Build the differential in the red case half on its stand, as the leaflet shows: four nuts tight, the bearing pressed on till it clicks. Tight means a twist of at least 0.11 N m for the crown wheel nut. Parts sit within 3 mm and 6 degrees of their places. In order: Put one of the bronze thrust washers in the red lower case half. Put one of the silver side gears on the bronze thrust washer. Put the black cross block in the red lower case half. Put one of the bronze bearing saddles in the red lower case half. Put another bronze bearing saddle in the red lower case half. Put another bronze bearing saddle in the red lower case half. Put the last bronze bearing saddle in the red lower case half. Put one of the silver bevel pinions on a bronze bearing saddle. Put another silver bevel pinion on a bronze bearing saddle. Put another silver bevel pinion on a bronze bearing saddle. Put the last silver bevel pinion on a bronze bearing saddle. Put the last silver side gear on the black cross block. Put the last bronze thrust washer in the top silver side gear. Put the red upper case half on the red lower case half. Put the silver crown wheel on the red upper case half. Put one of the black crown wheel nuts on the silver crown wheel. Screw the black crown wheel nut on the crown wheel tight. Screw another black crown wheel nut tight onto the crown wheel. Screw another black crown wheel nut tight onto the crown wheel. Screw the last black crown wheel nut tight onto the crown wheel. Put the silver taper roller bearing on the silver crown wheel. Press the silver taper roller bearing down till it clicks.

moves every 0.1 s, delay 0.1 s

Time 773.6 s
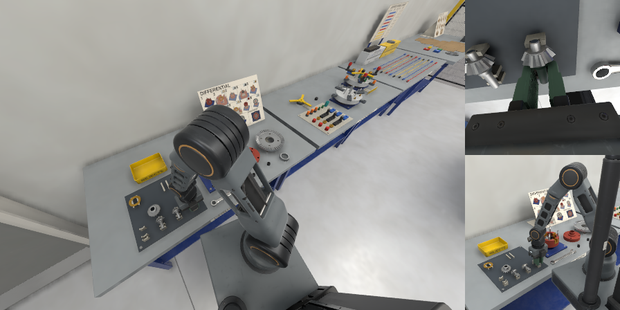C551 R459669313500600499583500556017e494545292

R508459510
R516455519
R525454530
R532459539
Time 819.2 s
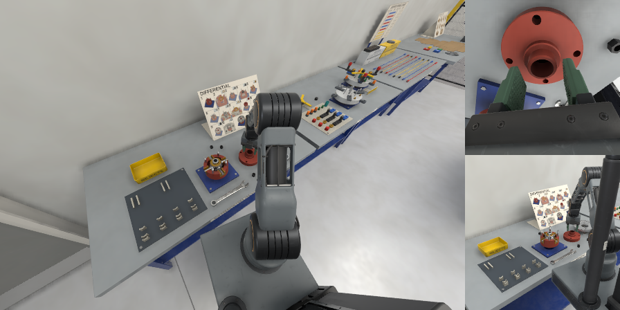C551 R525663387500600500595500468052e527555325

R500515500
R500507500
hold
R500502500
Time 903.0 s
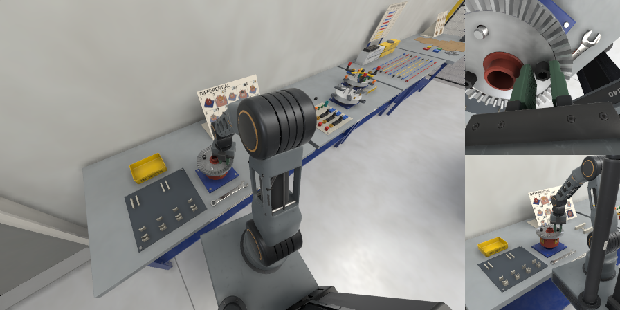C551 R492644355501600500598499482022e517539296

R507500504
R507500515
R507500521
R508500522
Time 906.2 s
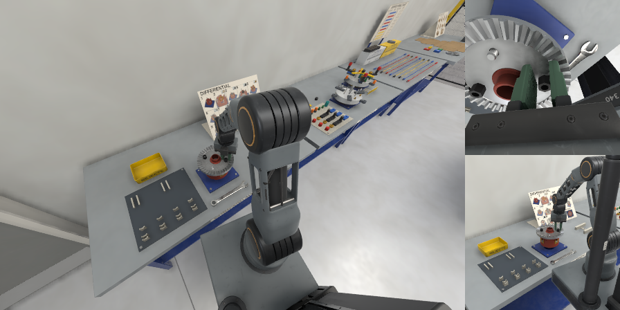C551 R495644362500600500598500482020e517541301

R492500479
R492500479
R498500485
R504499493
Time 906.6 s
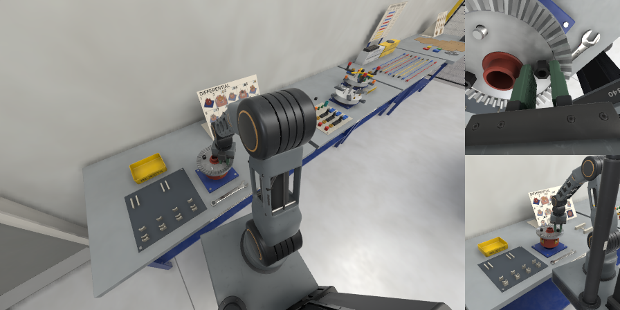C551 R492644355501600500598499482021e517539296

R507500504
R508500515
R507500521
R508500522
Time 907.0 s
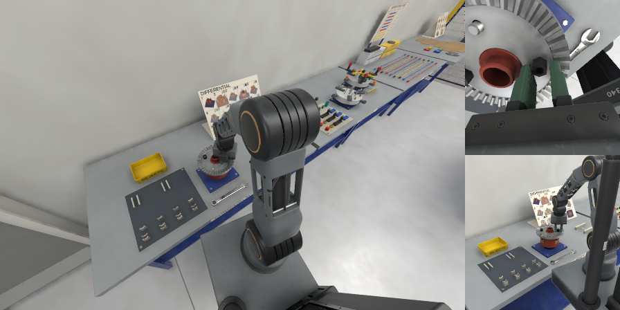C551 R494644356500600500598500482022e519539297

R503500515
R496500507
R493500496
R493500485
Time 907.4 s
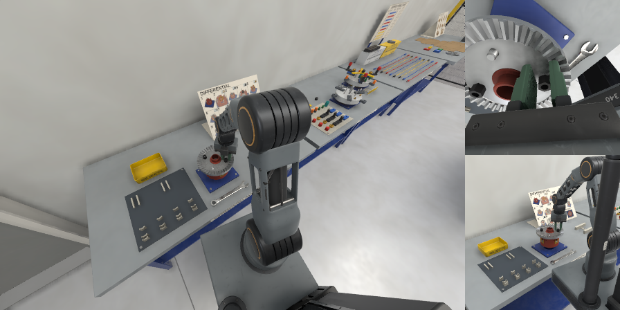C551 R495644362500600499598500482020e517541301

R492500479
R493500479
R497499485
R504499493
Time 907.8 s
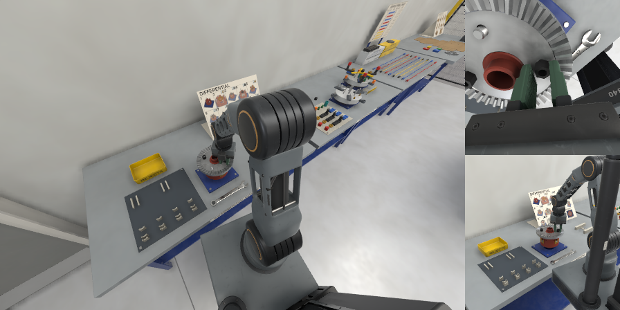C551 R492644355501600500598499482022e517539296

R507500505
R507500515
R504500513
R501500507
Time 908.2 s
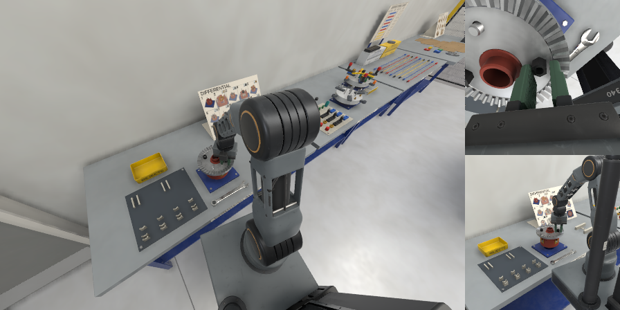C551 R494644356500600500598500482021e519539297

R500500502
hold
hold
R500500500500487500500
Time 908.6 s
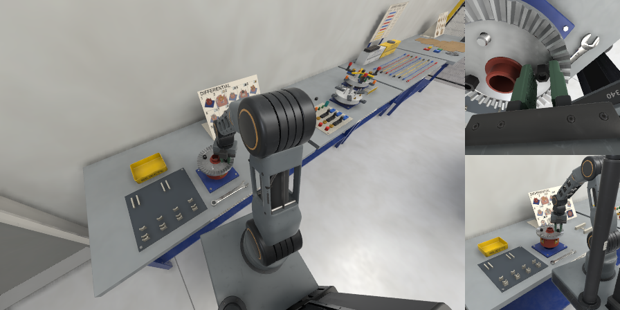C551 R494644358500600500598500482020e518540298

R500500500500474500500
R500500500500470500500
R500500500501471500500
R500500500501482500500
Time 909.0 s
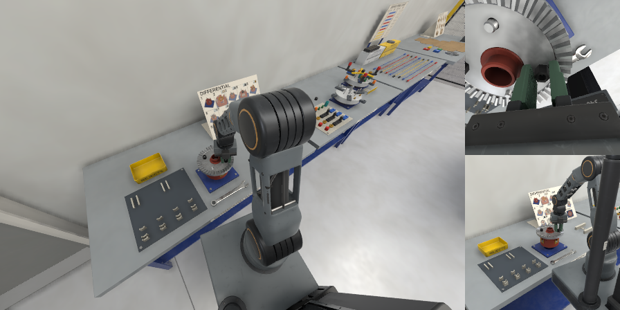C551 R494644358500600500599500513020e518540298

R500500500500494499500
hold
hold
R500500500500501500480
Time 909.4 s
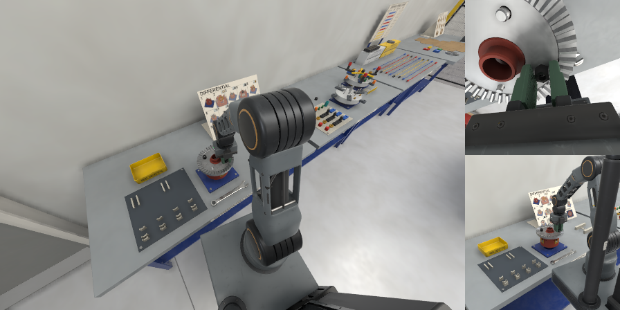C551 R494644358500600500596500529020e518540298

hold
hold
hold
hold
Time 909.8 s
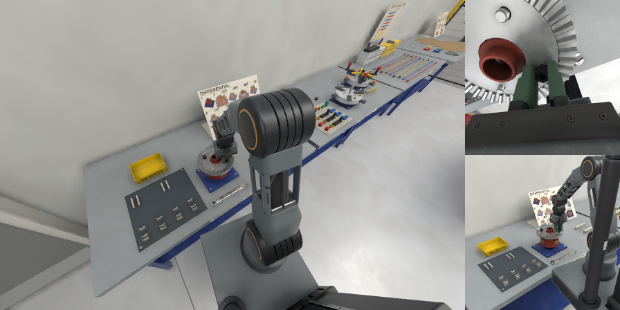C551 R494644358500600500596500528017e518540298

R500500500500502500500
R500500500500506500500
R500500500500515501500
R500500500500525501500
